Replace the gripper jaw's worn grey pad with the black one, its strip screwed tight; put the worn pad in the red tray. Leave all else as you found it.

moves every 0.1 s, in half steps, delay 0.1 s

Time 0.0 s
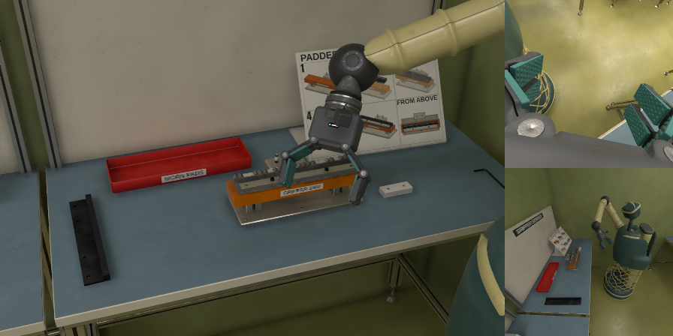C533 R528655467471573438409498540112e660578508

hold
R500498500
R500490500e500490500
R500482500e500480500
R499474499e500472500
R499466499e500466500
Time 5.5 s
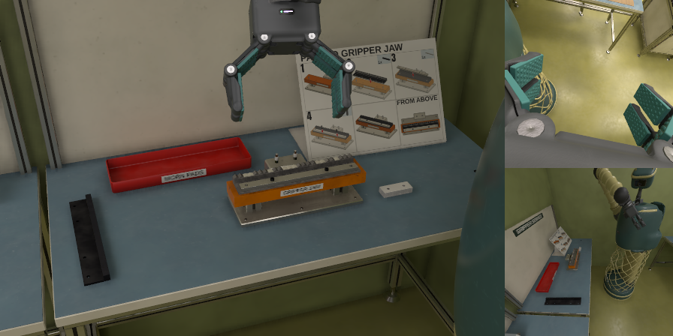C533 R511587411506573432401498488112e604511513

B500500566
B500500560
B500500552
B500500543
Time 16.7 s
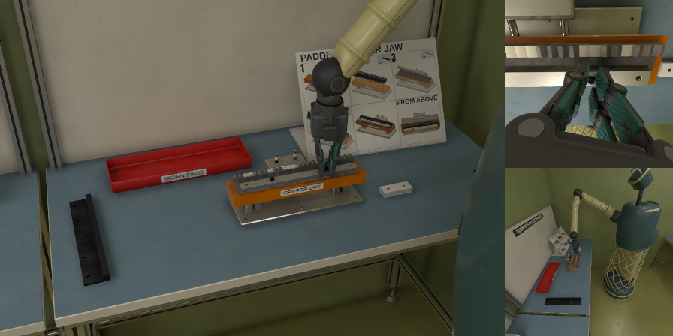C533 R544705567501600500600499500012e622557579

R503498463
R492498470
R483498490
R485500522
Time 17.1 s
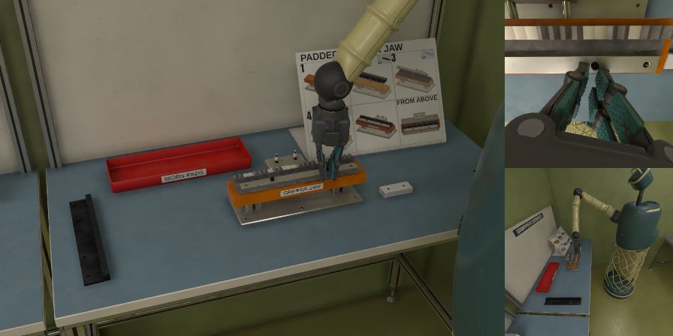C533 R544705562500600500600500500013e620556578

R491500539
R502502533
R509504512
R511500481
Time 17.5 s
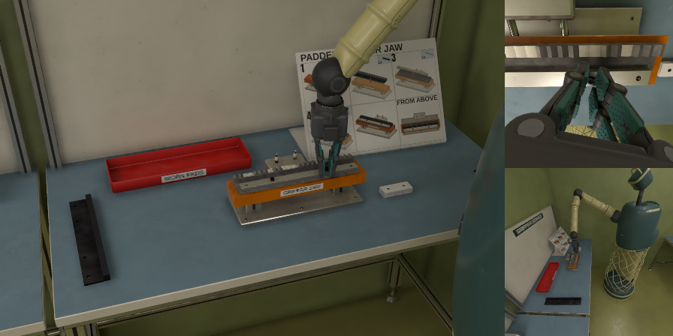C533 R544705567501600500600499500012e622557579

R505498459
R493498468
R484498488
R485500510
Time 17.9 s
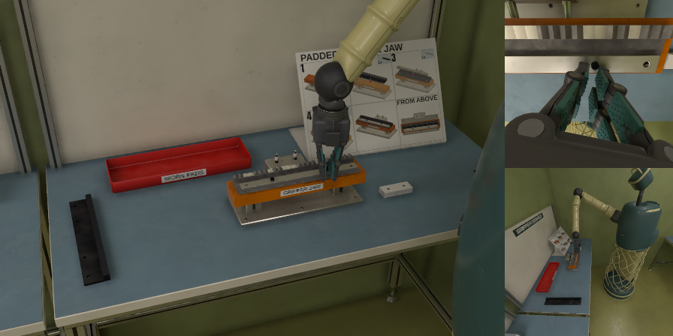C533 R544705561500600501600500500013e620555578

R491502520
R494502518
R499502509
hold
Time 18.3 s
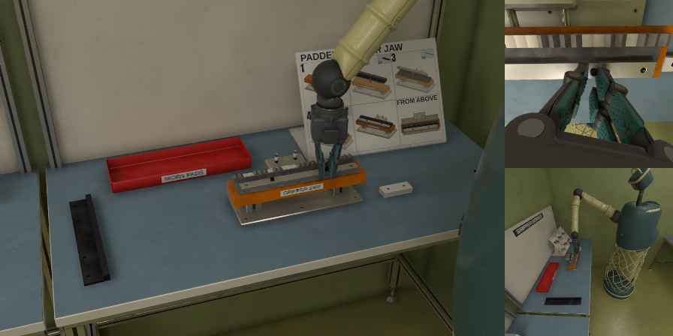C533 R544705564501600500600499500013e621556578

R499500502
hold
R499500502
hold
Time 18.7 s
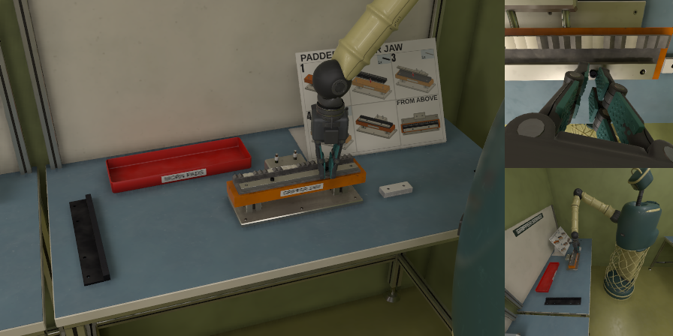C533 R544705564500600500600500500013e621556578

R499498509
R502498513
R507498492
R508500470
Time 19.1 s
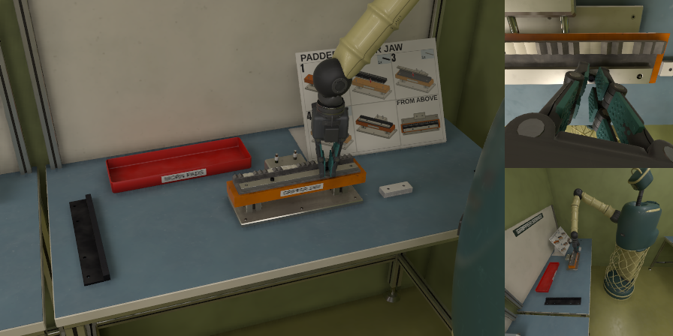C533 R545705566500600500600500500012e622557579

R494500474
R484500488
R486500517
R492500537
